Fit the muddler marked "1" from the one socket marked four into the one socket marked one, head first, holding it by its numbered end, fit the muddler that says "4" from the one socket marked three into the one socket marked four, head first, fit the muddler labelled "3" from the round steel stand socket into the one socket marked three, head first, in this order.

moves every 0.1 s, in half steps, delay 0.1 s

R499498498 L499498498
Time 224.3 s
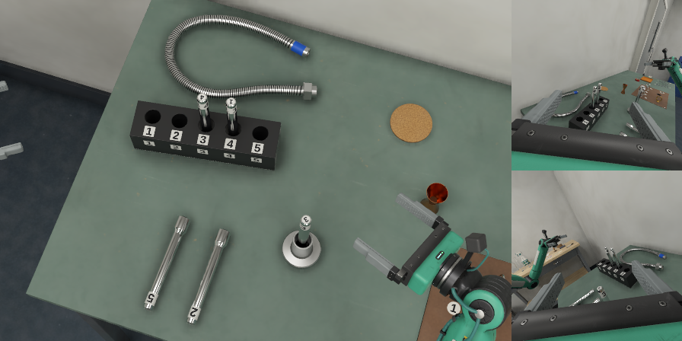C569 R547834357424508565565525572110e557891260 L393834404595508531531503405110e316888319

R499494498 L499494498
R499484498e501486502 L499486498e501486502
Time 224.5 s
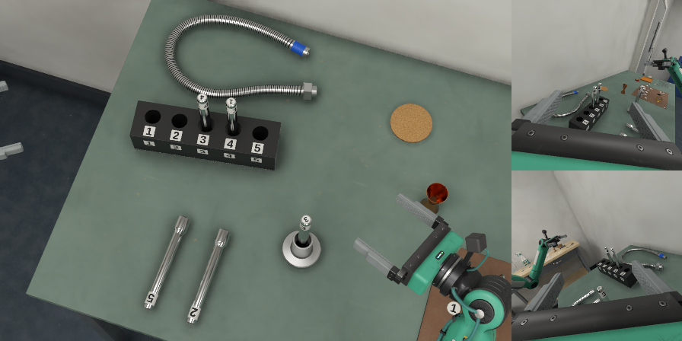C569 R547834357424508565565525572110e557891260 L393834404595508531531503405110e316888319

R498472496e498472501 L498472496e502472499
R498460496e498460501 L498460496e502460499
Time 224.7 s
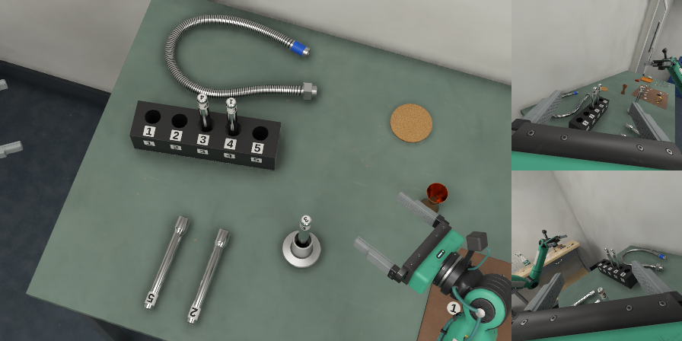C569 R547832357424508565565525572110e557890260 L393832404595508531531503405110e315887319

R498450496e504454503 L498450496e500456504
R499442498e507450505 L499444498e500452509
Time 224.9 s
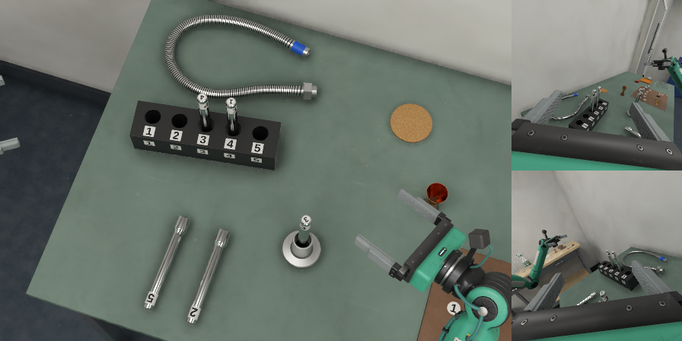C569 R547828357424508565565525572110e557886260 L393828404595508531531503405110e315883319

R499450498e505454504 L499450498e500456504
R499456498e501458502 L499456498e501458502
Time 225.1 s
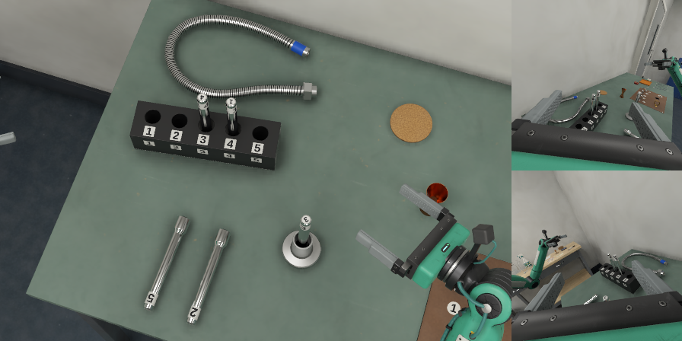C569 R547822357424508565565525572110e558881260 L393822404595508531531502405110e315877320

R499458498e498460501 L498458496e501460502
R498456496e501458502 L498456496e501458502
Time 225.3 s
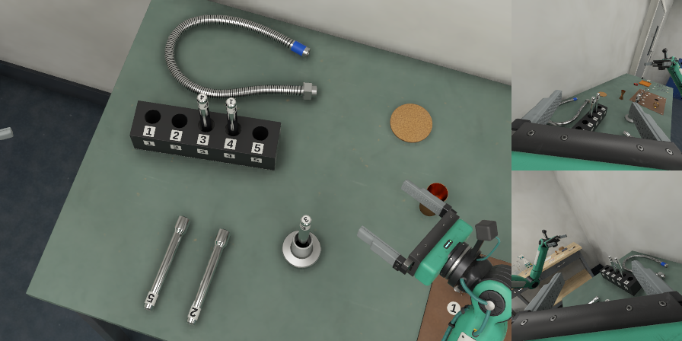C569 R547817357424508565565525572110e558876260 L393817404595508531531502405110e315873320

R498458496e501458502 L499458498e501458502
R499458498e499460503 L499458498e501460502
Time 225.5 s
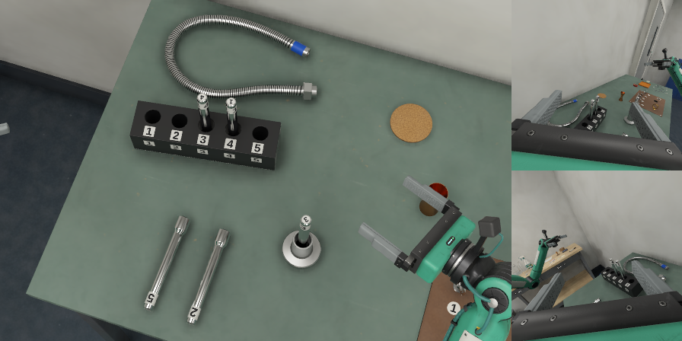C569 R547813357424508565565525572110e558872260 L393813404595508531531502405110e315868320

R499460498e499460503 L499460498e503460501
R499460498e500460500 L498460496e503460501
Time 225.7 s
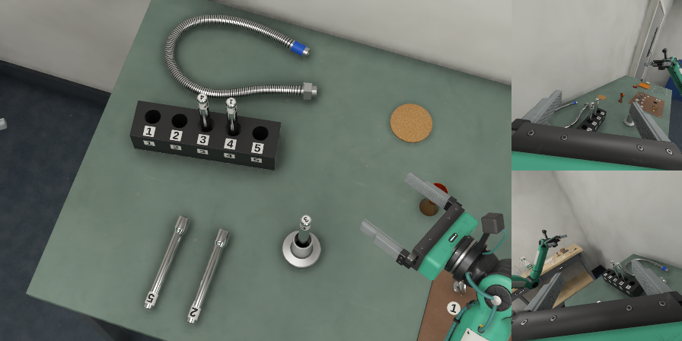C569 R547808357424508565565525572110e558867260 L393808404595508531531503405110e315864320

R498458496e501458502 L498458496e501460502
R498456496e501458502 L498458496e501460502
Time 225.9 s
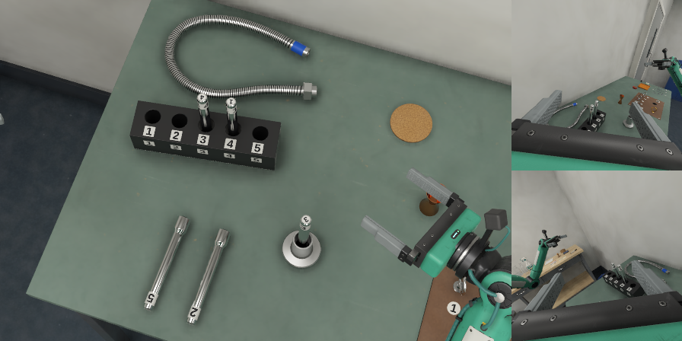C569 R547804357424508565565525572110e558863260 L393804404595508531531503405110e315860320

R498460496e498460501 L499462498e502460499
R499470498e493464499 L499470498e504464495
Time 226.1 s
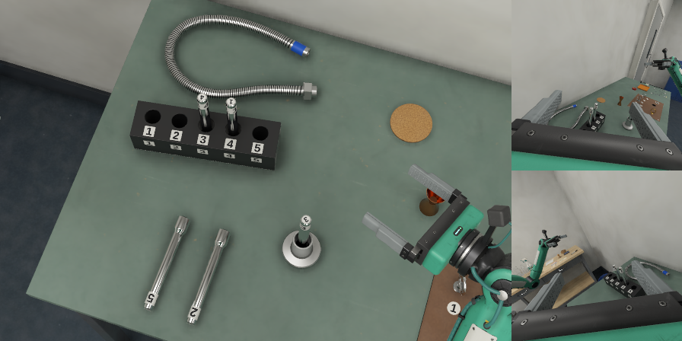C569 R547800357424508565565525572110e558859260 L393800404595508531531503405110e315855320

R499484498e495480498 L499484498e504480495
hold
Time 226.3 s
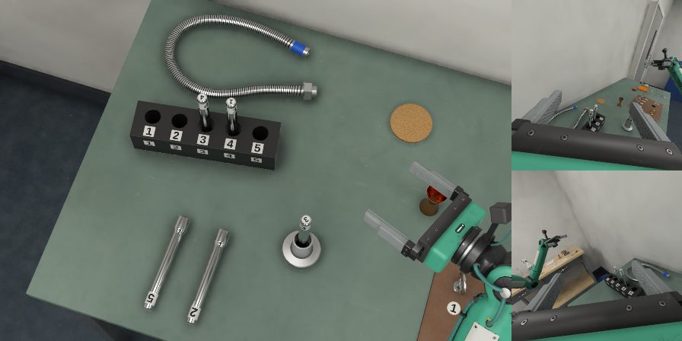C569 R547797357424508565565525572110e557855260 L393797404595508531531503405110e315851319

hold
hold
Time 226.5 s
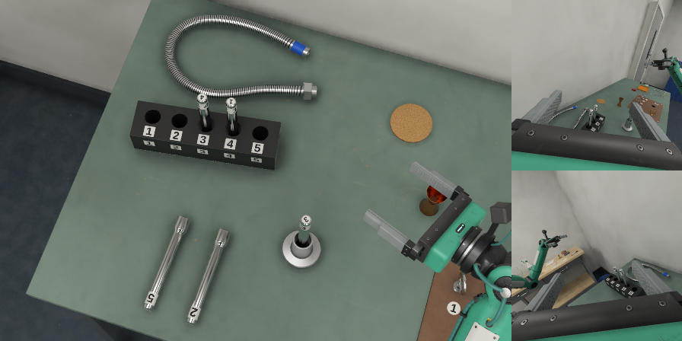C569 R547797357424508565565525572110e557854260 L393797404595508531531502405110e316851319

L498496496
hold
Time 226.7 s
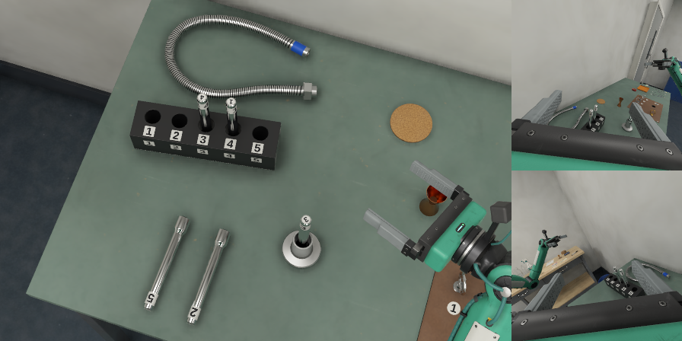C569 R547797357424508565565525572110e557854260 L393797404595508531531502405110e316851319

R490504503502502499500
R476514515502504499491
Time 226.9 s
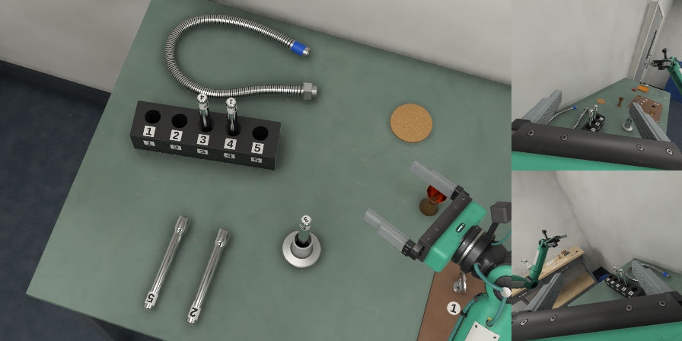C569 R547797357425508565565525572110e557854260 L393797404595508531531503405110e316851319

R460530531502508499500
R443542545503512496482
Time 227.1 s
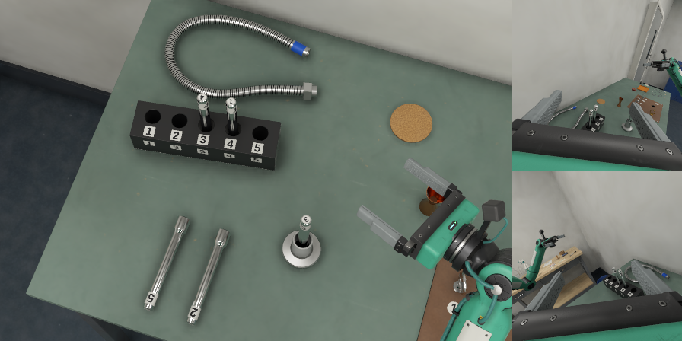C569 R544799360426507567566524571101e555855260 L393797404595508531531503405110e316851319

R433550553504516495500
R428554556506520494489
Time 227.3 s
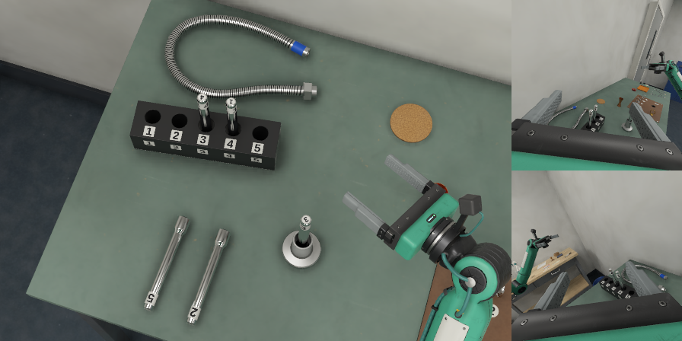C569 R537805365429508570570522568091e552858260 L393797404595508531531503405110e316851319

R429556557508522493500e436540508
R430556559508524493489e428542510
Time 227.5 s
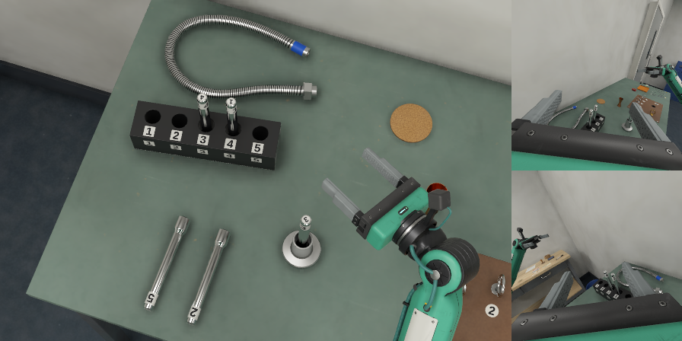C569 R530811372435507576575519563080e546862260 L393797404595508531531503405110e316851319

R430556559508526493500e423538510
R430556559507526492489e419536510
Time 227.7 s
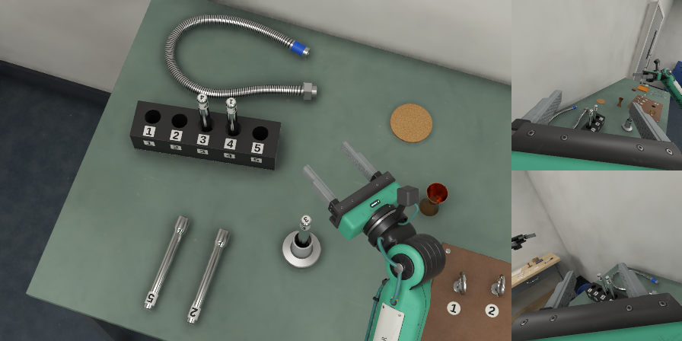C569 R522817379442507581581516556069e538867261 L393797404595508531531503405110e316851319

R430556559507526492500e409536514
R430556559508528493490
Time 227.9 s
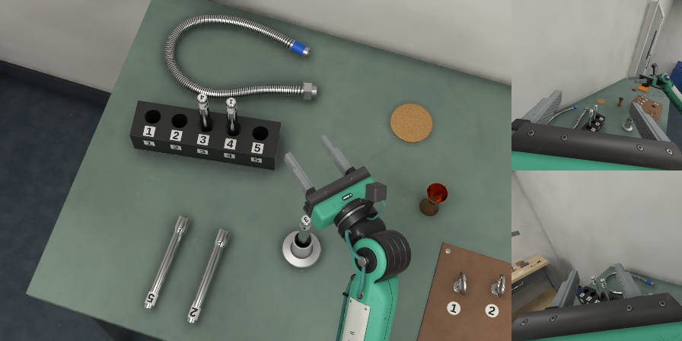C569 R515823385451506587587512549058e530870262 L393797404595508531531503405110e316850319

R430556559508528493500
R431556557507526492493
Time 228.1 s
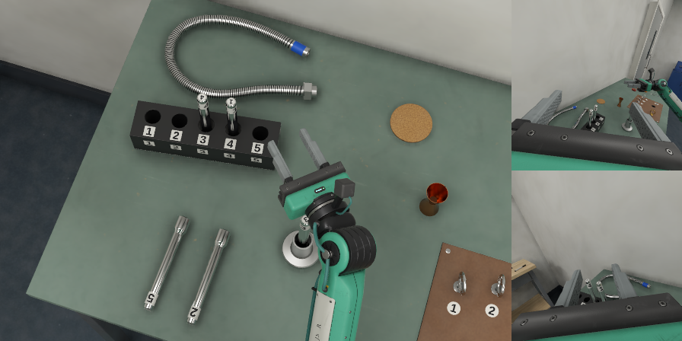C569 R508829392460505591591509540048e519874264 L393797404595508531531502405110e316850319

R432556558507524492500
R434556559506522494500
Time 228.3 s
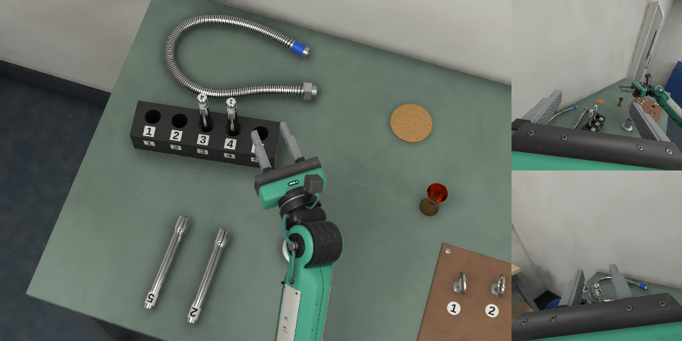C569 R500835399469503595595505531041e507877265 L393797404595508531531502405110e316850319

R440562561506520494500
R450568562504518495500
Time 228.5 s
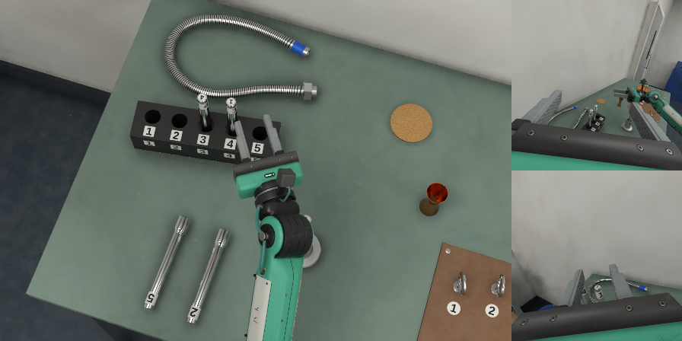C569 R493841406476502597597502524041e496878268 L393797404595508531531502405110e315850319

R461570562504514498500
R473570558502508499500
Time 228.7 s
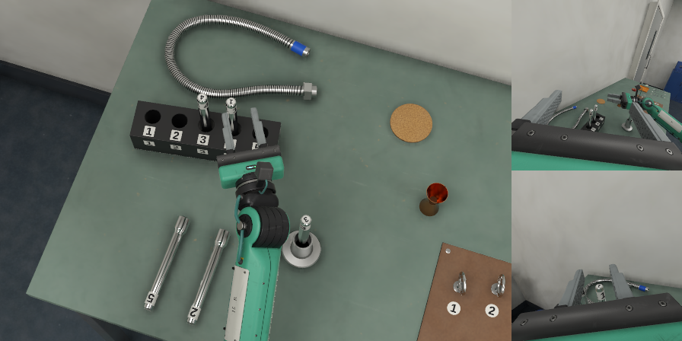C569 R488848413482500598598500518041e487877270 L392797404595508531531502405110e315850319

R485560547
R495542532
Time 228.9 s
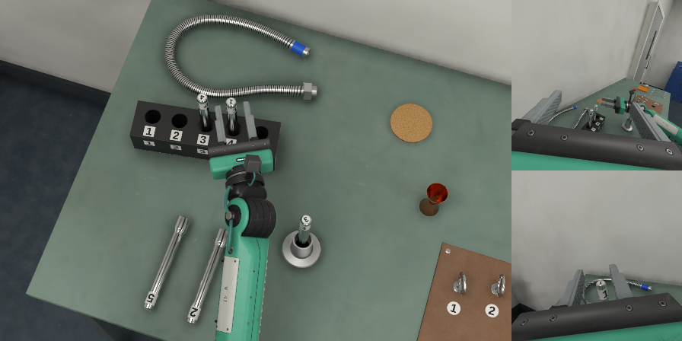C569 R485856419485500599599500515041e485877274 L392797404595508531531502405110e315850319

R501522518
hold
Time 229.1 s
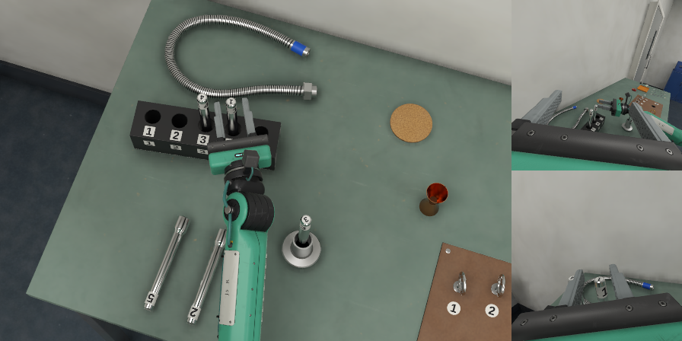C569 R485860423485500599599500515041e488877276 L393797404595508531531502405110e315850319

hold
R503500496 L501498497
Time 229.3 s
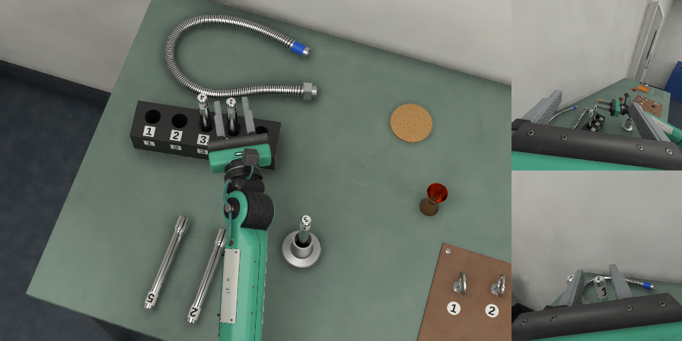C569 R484860423484500599599500516041e488876277 L393797404595508531531502405110e315850319

hold
R500506504
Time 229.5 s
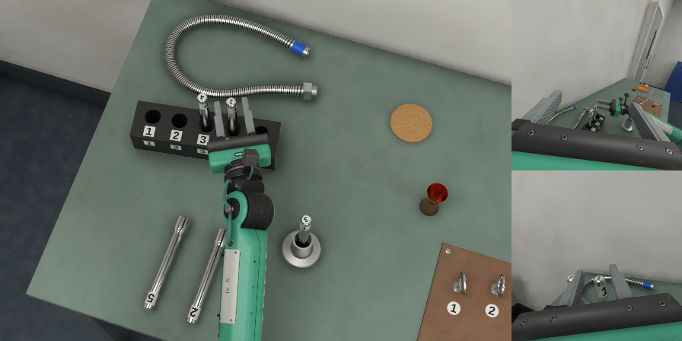C569 R484860423484500599599500516041e488876277 L392797404595508531531502405110e315851319

R498514517
R497526527
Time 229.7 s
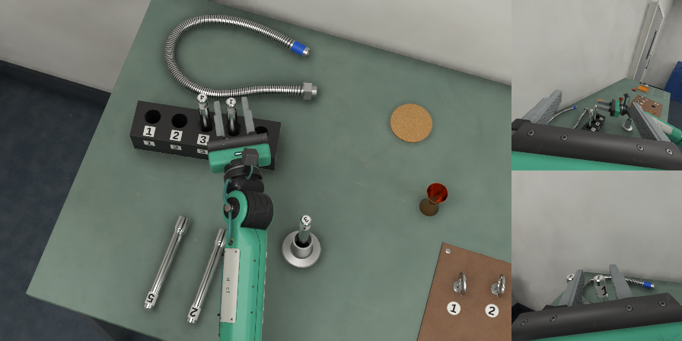C569 R484861424484500599599500516041e489876277 L392797404595508531531502405110e315850319

R495534532
R498532529
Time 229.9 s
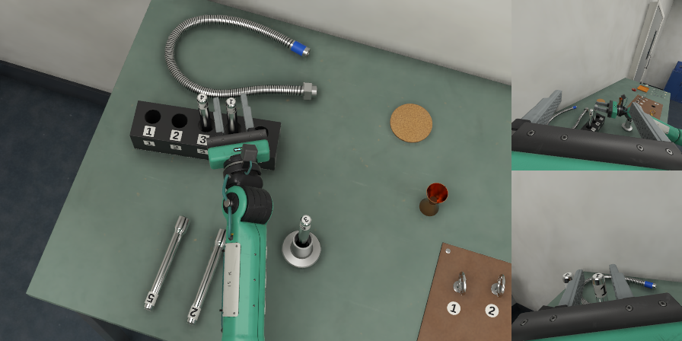C569 R483865428484500599599500516041e491876280 L392797404595508531531502405110e315850319

R500526521
R501516511
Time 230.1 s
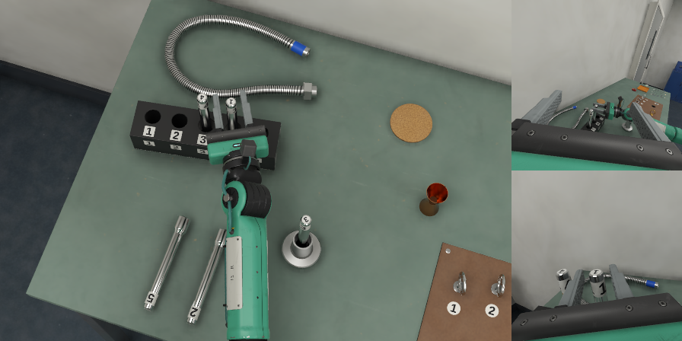C569 R483868431484500599599500516041e494875283 L393797404595508531531502405110e315850319

R501506502
hold
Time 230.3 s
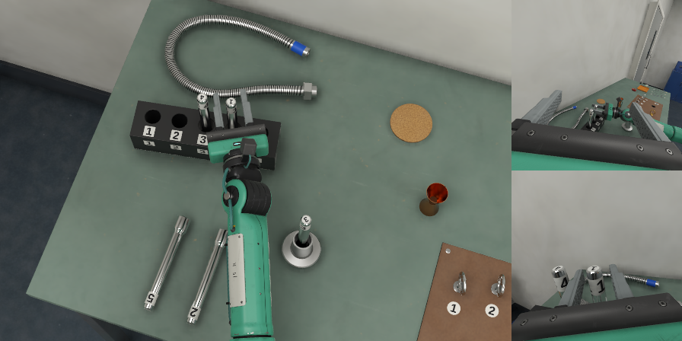C569 R483870432484500599599500516041e497875284 L393797404595508531531502405110e315850319

R499496498500502500460
hold
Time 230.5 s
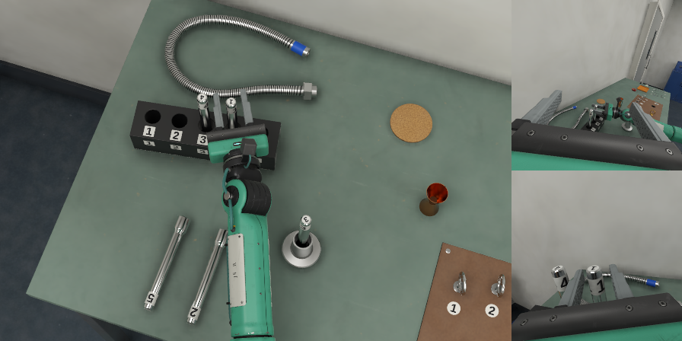C569 R483870432484500599599500516041e497875285 L393797404595508531531503405110e315851319

R501498497
hold
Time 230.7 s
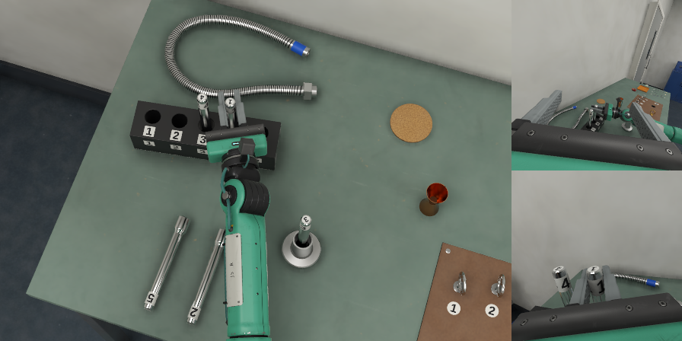C569 R483870432485500599599500515019e495875285 L392797404595508531531502405110e315850319

hold
hold
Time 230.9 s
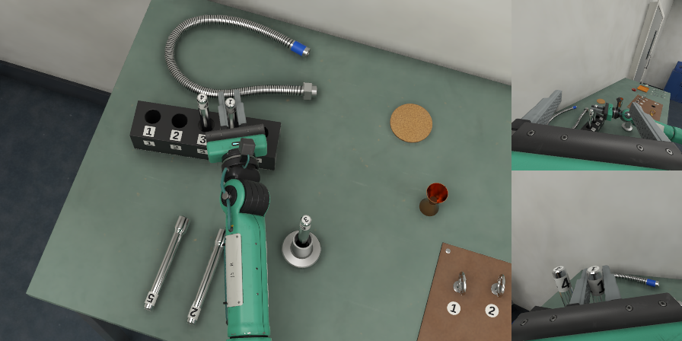C569 R483870432485500599599500515019e495875284 L392797404595508531531502405110e315850319

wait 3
R503498496
hold
hold
R503498496
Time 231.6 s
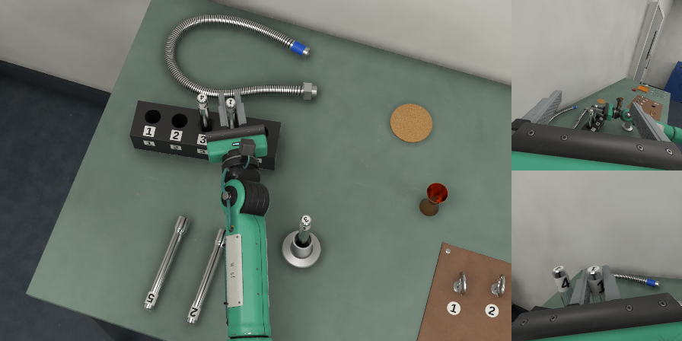C569 R483870432485500599599500515019e495875284 L393797404595508531531502405110e315851319

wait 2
R502484499
R501466497500498500500
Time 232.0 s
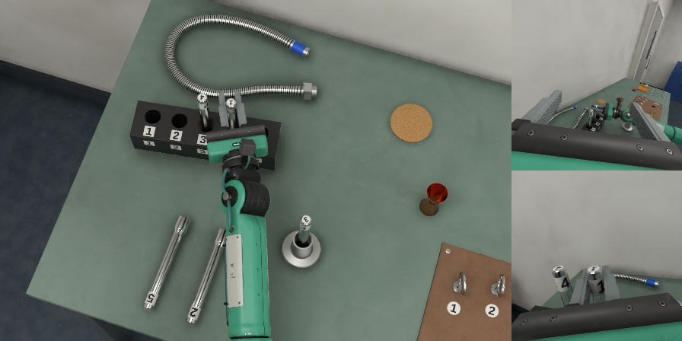C569 R483870432485500599599500515019e495875284 L393797404595508531531502405110e315851319

R499444498
R499430498
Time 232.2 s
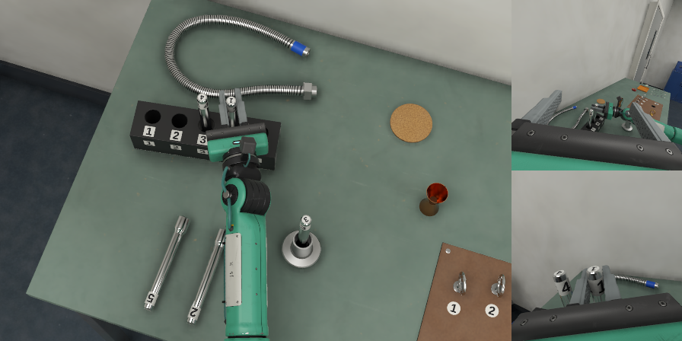C569 R483867432485500599599500515019e493875284 L393797404595508531531502405110e315851319

R499422498
R499422498
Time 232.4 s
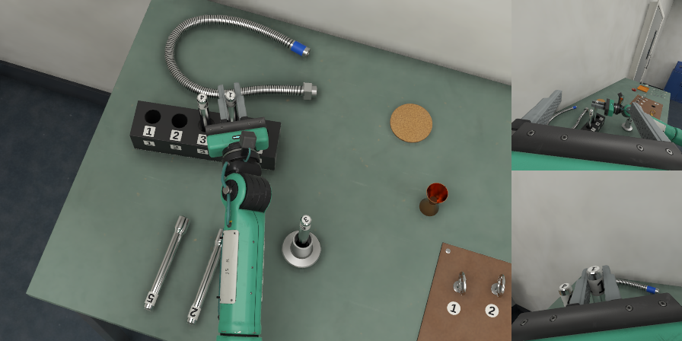C569 R483860432484500599599500516019e487874286 L393797404595508531531502405110e315850319

R493432492
R482450480501496502500e480498502
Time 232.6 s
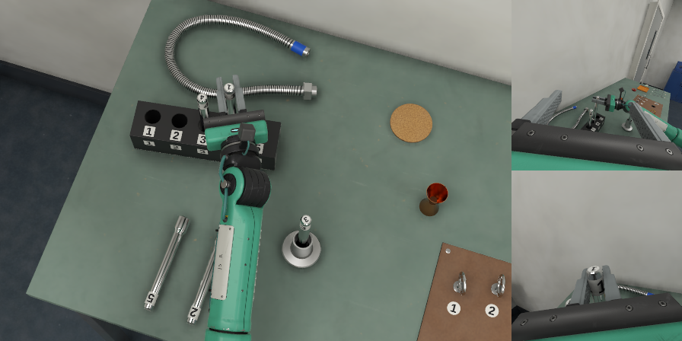C569 R483851432484501599599500516019e481873288 L392797404595508531531502405110e315850319

R465468465501492502500e498506483
R449486453502490499500
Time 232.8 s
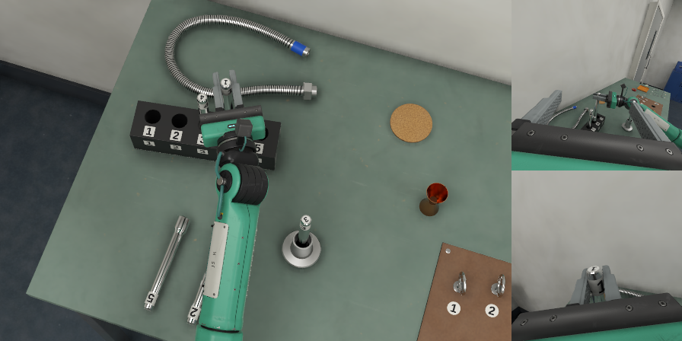C569 R481846430483501599599500517019e478873288 L392797404595508531531502405110e315851319

R435496456502486499500
R424498469500484500500
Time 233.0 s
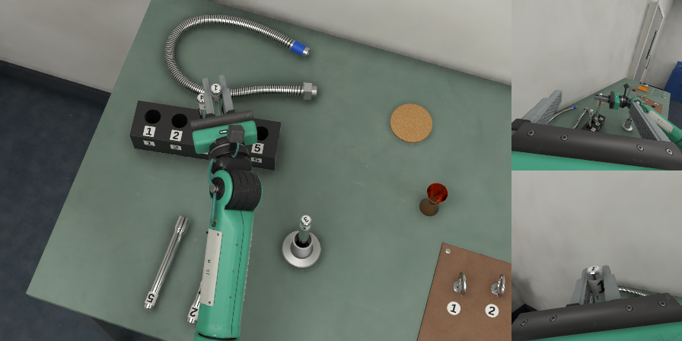C569 R476845426480500598598500520019e477874284 L393797404595508531531502405110e315851319

R423500497500482500500
R423500526500480500500
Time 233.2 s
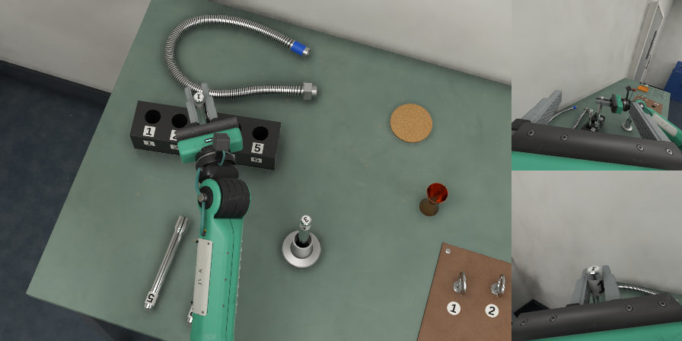C569 R467844422474500597597500526019e476875281 L393797404595508531531503405110e315851319

R422500545500480500500e527486561
R420498553500482500500e528480571
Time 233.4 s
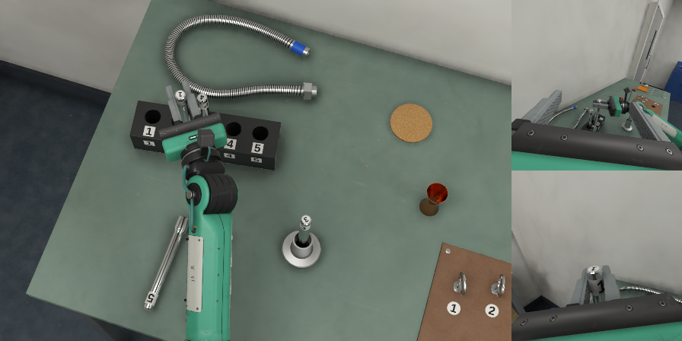C569 R459845425468500595595500532019e477874284 L392797404595508531531503405110e315851319

R427500550500484500500e520478569
R440502540500488500500e510480559
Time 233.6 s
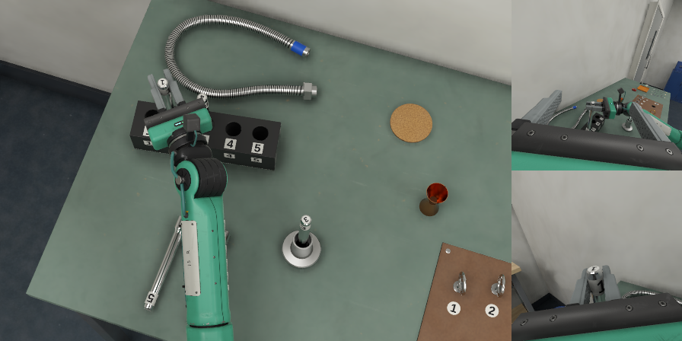C569 R450845431461500592592500539019e480872291 L393797404595508531531502405110e315850319

R461510524500492500500
R481520511
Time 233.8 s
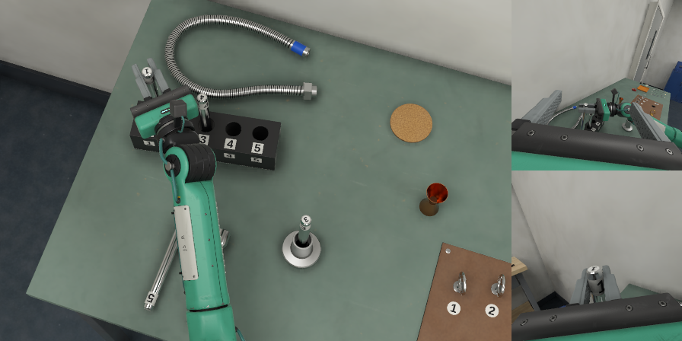C569 R442845436457500590590500543019e481870297 L393797404595508531531502405110e315851319

R495520503
hold
